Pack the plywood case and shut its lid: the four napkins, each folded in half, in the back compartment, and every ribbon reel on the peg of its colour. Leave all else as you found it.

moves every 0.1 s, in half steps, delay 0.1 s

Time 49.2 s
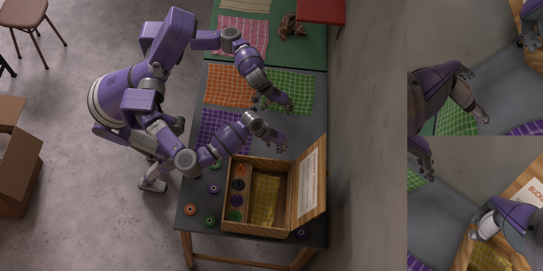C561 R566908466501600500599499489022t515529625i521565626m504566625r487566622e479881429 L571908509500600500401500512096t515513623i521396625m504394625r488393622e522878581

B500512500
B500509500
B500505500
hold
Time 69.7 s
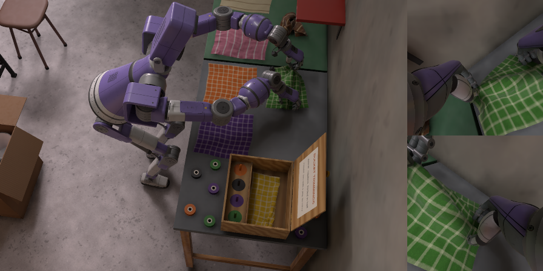C561 R593947543500600500599500484044t515517624i521576625m504576626r487577622e511896497 L599931585500600500402500518000t517453621i519442625m504446624r488449621e514894630

R500506500
R500506500
R500506500
hold
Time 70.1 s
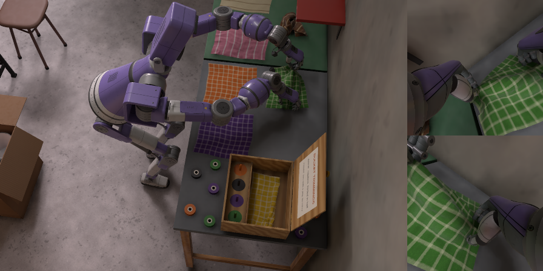C561 R593948543500600500599500484044t515517624i521576625m504576625r487577622e511896497 L599931585500600500402500518000t517453621i519442625m504446624r488449621e514894630

L500500500
R498506501
hold
Ri499501500
hold
Rt500503500i500496500m500496500r500496500
Rt500505500m500495500r500495500
Ri500495500r500495500
Rt500504500i500495500m500495500r500495500
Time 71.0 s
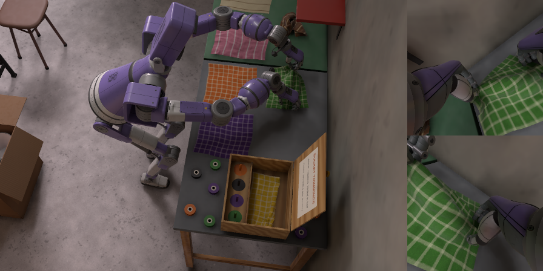C561 R593948543501600500599500484041t515519624i521574625m504576625r487574622e511897497 L599931585500600500402500518000t517453621i519442625m504446624r488449621e514894630

Rt500504500i500495500m500499500r500495500
Rt500504500i500495500r500495500
R498506501t500504500i500495500r500495500
Rt500505500i500495500m500499500r500495500
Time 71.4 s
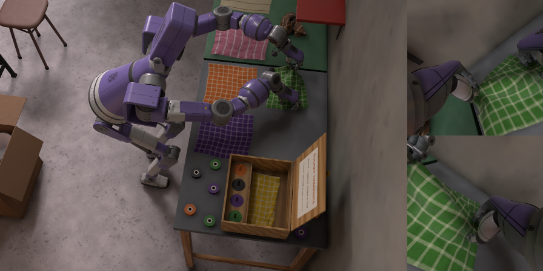C561 R593948543501600500599499484035t515522624i521568625m504576626r487568622e511897497 L599931585500600500402500518000t517453621i519442625m504446624r488449621e514894630

Rt500505500i500495500m500499500r500495500
Rt500506500i500495500r500495500
Rt500506500i500495500r500495500
R502504499t500504500i500495500r500495500
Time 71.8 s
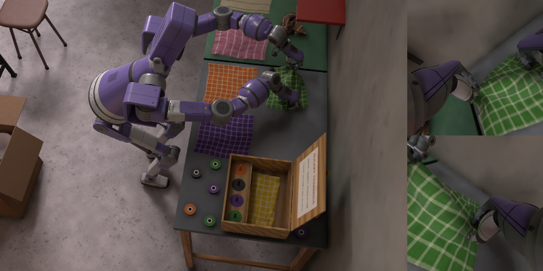C561 R593948544500600500599500484031t515524625i521562625m504576626r487562622e511897497 L599930585500600500402500518000t517453621i519442625m504446624r488449621e514894630

Rt501502499i500495500r500495500
R502506499i500495500r500495500
Ri500494500r500494500
Ri500494500r500494500
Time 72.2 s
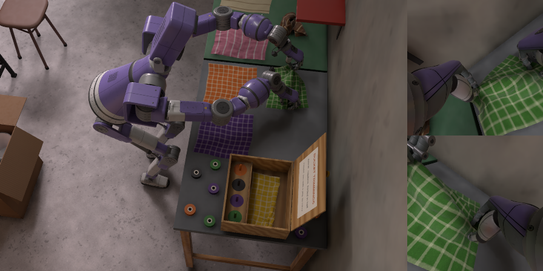C561 R593948544500600500599500484026t515524625i521557626m504575625r487556622e511897498 L599931585500600500402500518000t517453621i519442625m504446624r488449621e514894630

Ri500493499r500494500
Ri500492498r500495500
Rt500509498i499492497m500497499r500507500
Rt502522494i498487494m500493498
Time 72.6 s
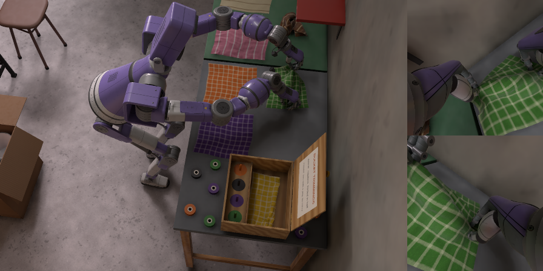C561 R593948543500600500599500484022t515526624i521552626m504575625r487549622e511897497 L599931585500600500402500518000t517453621i519442625m504446624r488449621e514894630

Rt503533487i498483491m501489497
Rt504531487i499484492m501489498r500502500
R499506498t504530487i499481491m500493498r500498500
Rm500496499
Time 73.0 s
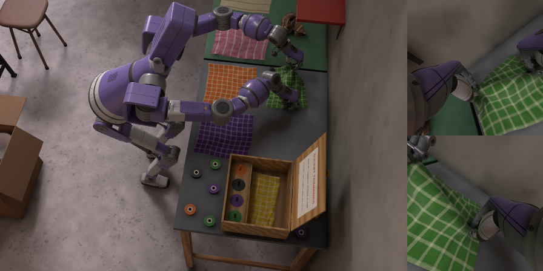C561 R593948544500600501599500484006t514535622i520548624m504565623r487557622e511897498 L599930585500600500402500518000t517453621i519442625m504446624r488449621e514894630

Rt506528487i498479489m500497499r500496500
Rm500497500r500496500
Rt508524489i497479489m500497500
Rt508523489m500497500
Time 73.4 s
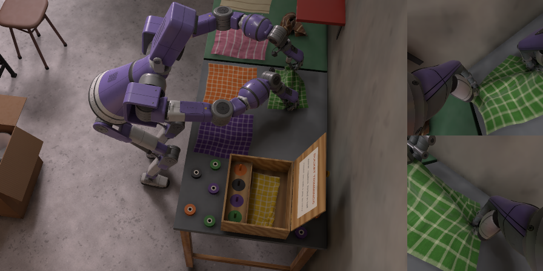C561 R593948543500600500599500484000t510542620i521548625m504561622r487553622e511897497 L599931585500600500402500518000t517453621i519442625m504446624r488449621e514894630

Rt509523489r500498500
Rt509524489m500496499r500498500
hold
Rr501498500
Rm500496499
Rt509524488
hold
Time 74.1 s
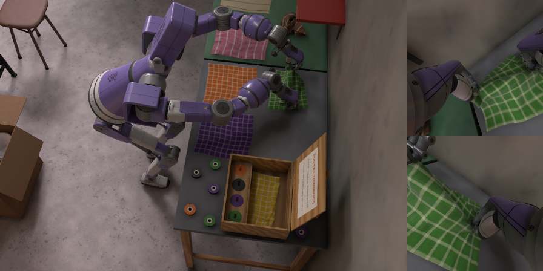C561 R593948543500600500599500484000t509545620i522548625m504559623r488549622e511897497 L599931585500600500402500518000t517453621i519442625m504446624r488449621e514894630

R500504500m500495498r500499499
R500498500
R500492500 L500498500500498500500
R499484498
R501476496498498501500 L500496500499498498500
R501468496 L501496502
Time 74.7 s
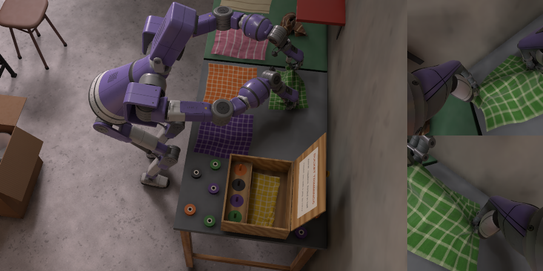C561 R593946544500600500599500484000t509545620i522548625m504559623r488548621e511896497 L599930585500600500401500517000t517453621i519442625m504446624r488449621e514894630

R501464496 L501494502500498500500
R499462496 L499492502500498500500
R499464496500498500500 L498492501
R499462498 L496490501500498500500
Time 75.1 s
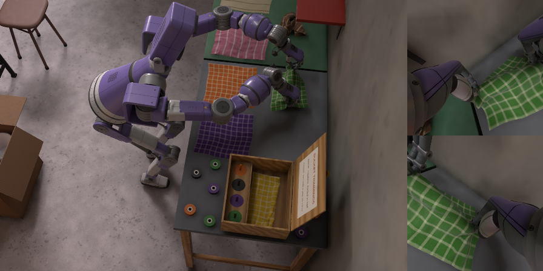C561 R593939543500600500599500485000t509545620i522548625m504560623r488548621e511893496 L599929585500600500401500516000t517453621i519442625m504446624r488449621e513894631

R498462499 L496486501
R496462499 L496482501500498500500
R494462500500498500500 L494478502500498500500
R494464500 L492474500500498500500e496482507
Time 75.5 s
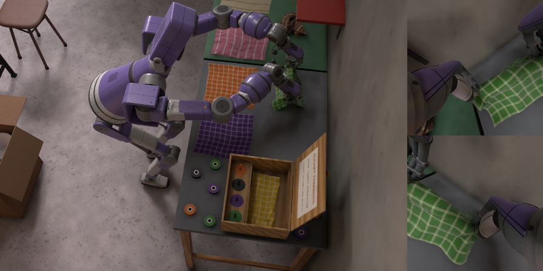C561 R592931542500600500599500486000t509546620i522548625m504560623r488548621e512889495 L598926585500600500401500515000t517453621i519442625m504446624r488449621e513893631

R494464500 L492474500500498500500t502477487
R494462500e499474496 L492472500500498500500
R494464500 L492472500500498500500
R494462500500498500500 L492470500500498500500
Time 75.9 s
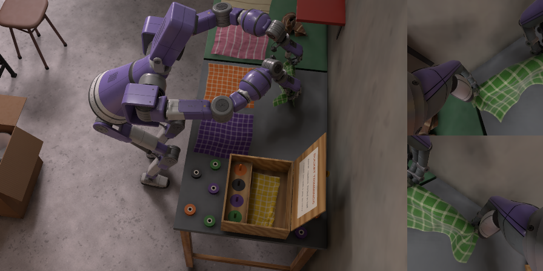C561 R591923542500600500599500487000t509546620i522548625m504560623r488548621e511885494 L597921585500600500401500513000t517453621i519442625m504446624r488449621e513889632

R492466500 L492474502
R494472500 L494478502500498500500
R498482501 L496486501
R500492500 L498494501
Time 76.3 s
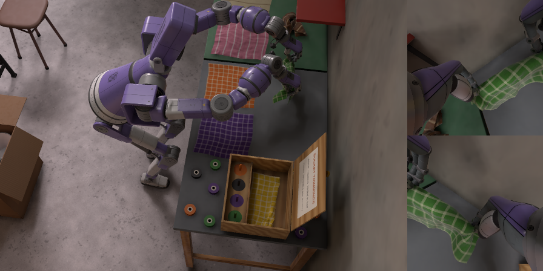C561 R590916542500600500599500488000t509546620i522548625m504560623r488548621e511881493 L595915586500600500401500512000t517453621i519442625m504446624r488449621e513887633

hold
hold
hold
hold
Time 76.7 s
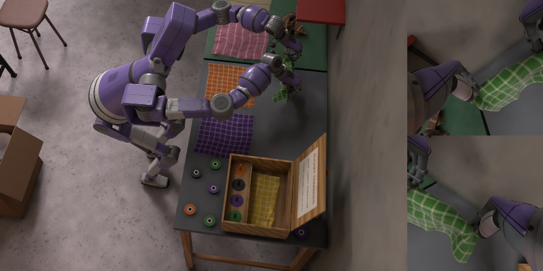C561 R590915542500600500599500488000t509546620i522548625m504560623r488548621e511880494 L595914586500600500401501512000t517453621i519442625m504446624r488449621e513887633

hold
hold
hold
hold
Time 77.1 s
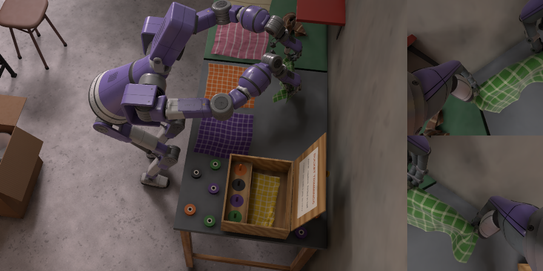C561 R590915542500600500599500488000t509546620i522548625m504560623r488548621e511880494 L595914586500600500401500512000t517453621i519442625m504446624r488449621e513887633

hold
hold
hold
hold
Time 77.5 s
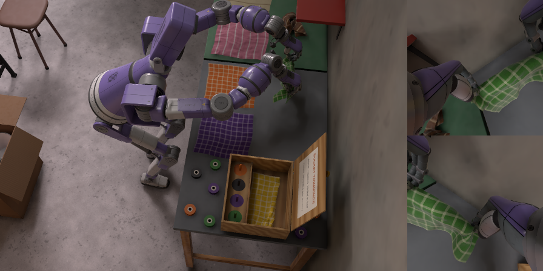C561 R590915542500600500599500488000t509546620i522548625m504560623r488548621e511880494 L595914586500600500401500512000t517453621i519442625m504446624r488449621e513887633

hold
hold
hold
hold
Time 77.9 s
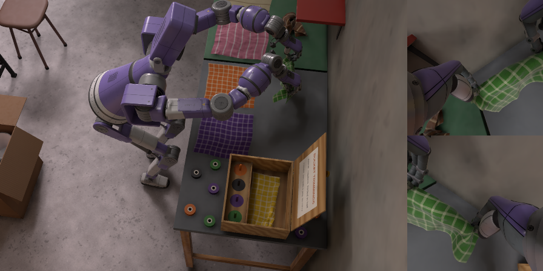C561 R590915542500600500599500488000t509546620i522548625m504560623r488548621e511880494 L595914586500600500401500512000t517453621i519442625m504446624r488449621e513887633

hold
R491486496 L491486498
R481470493 L482472495
R470450490 L470452490
R463440488 L465442485
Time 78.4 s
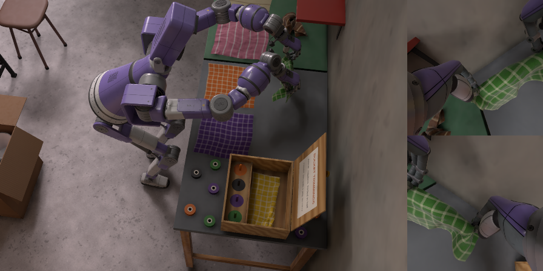C561 R587911541500600500599500488000t509546620i522548625m504560623r488548621e511879492 L592911585501600500401501512000t517453621i519442625m504446624r488449621e512886633

R460436482e490466465 L460436482
R459438478e490464465 L459438480501500502500
R456440471e487468462 L457442473
R454444463e486472456 L456448463
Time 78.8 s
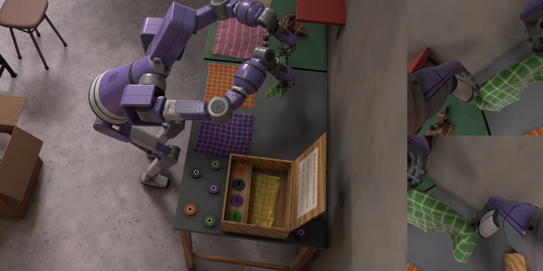C561 R578898538500600500599500488000t509546620i522548625m504560623r488548621e509873485 L584897581500600500401500512000t517453621i519442625m504446624r488449621e512881634

R456458454 L456458454
R458462447 L458462447
R458470441 L458468441e509474473
R459472437 L460472439e510474470
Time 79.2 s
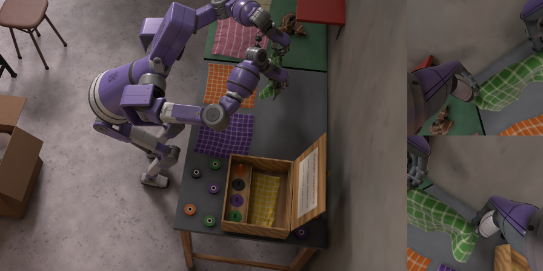C561 R569888527500600500599500488000t509546620i522548625m504560623r488548621e505869474 L575889571500600500401500512000t517453621i519442625m504446624r488449621e513876630

R463478434 L463478434e512478463
R468482432 L468482430e515482456
R475488428 L474488429e515480450
R479488425 L479488425
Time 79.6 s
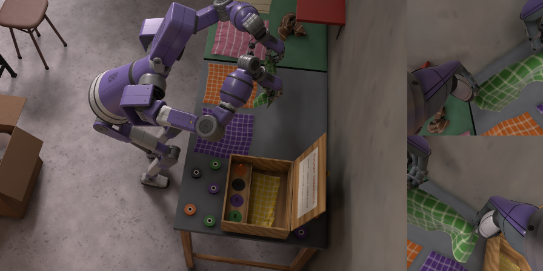C561 R562884513500600500599500488000t509546620i522548625m504560623r488548621e500868461 L567884557500600500401500512000t517453621i519442625m504446624r488449621e515871623

R485494423 L485494423
R488498422e465510450 L488498422
R490500422e461506451 L491500424
R488500422 L490500422
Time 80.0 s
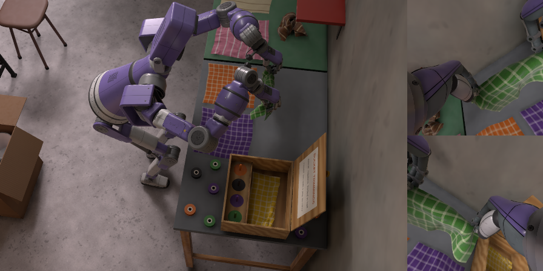C561 R559883497500600500599500488000t509546620i522548625m504560623r488548621e493870450 L564883540500600500401500512000t517453621i519442625m504446624r488449621e519867610

R488502422 L490502422
R491500424 L490502422
R494500433 L492500434
R492500444 L493500446
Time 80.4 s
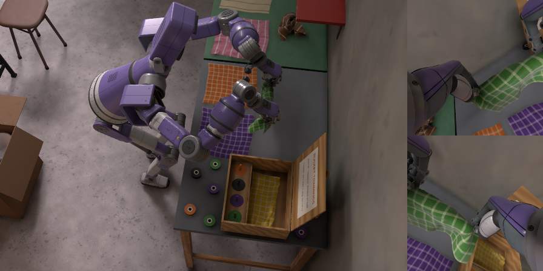C561 R557883481500600500599500488000t509546620i522548625m504560623r488548621e485872441 L562883524500600500401500512000t517453621i519442625m504446624r488449621e520865596

R494500456 L494500458
R496500470 L496500470
R498500486 L498498486
hold
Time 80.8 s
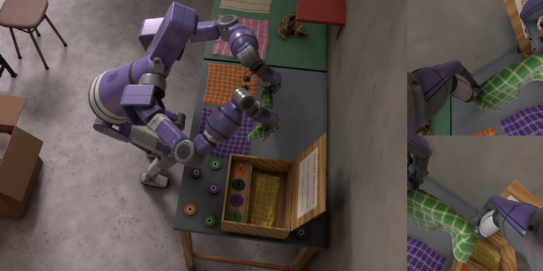C561 R556883472500600500599500488000t509546620i522548625m504560623r488548621e481874437 L561883516500600500401500512000t517453621i519442625m504446624r488449621e519864587

hold
hold
hold
hold
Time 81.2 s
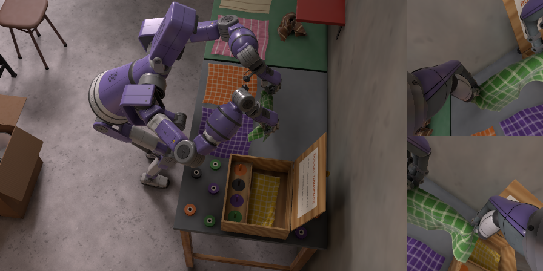C561 R556883472500600500599500488000t509546620i522548625m504560623r488548621e480874436 L561883516500600500401500512000t517453621i519442625m504446624r488449621e519864586

B500497500
B500493500
B500489500
B500485500
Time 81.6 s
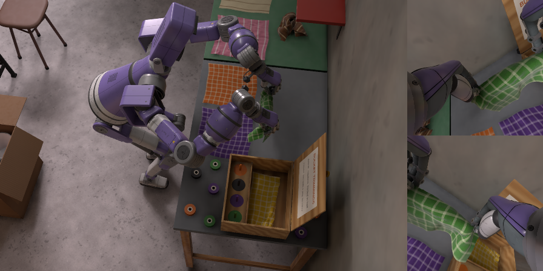C561 R555883471500600500599500488000t509546620i522548625m504560623r488548621e480874435 L561883514500600500401500512000t517453621i519442625m504446624r488449621e519864585

B500480500
B500477500
B500474500
B500471500
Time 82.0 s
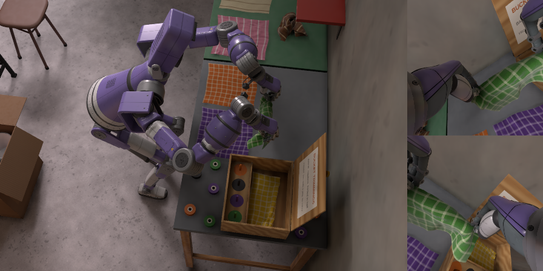C561 R554883462500600500599500488000t509546620i522548625m504560623r488548621e479874428 L560883505500600500401500512000t517453621i519442625m504446624r488449621e518864578

B500468500
B500465500
B499463500
B499462500
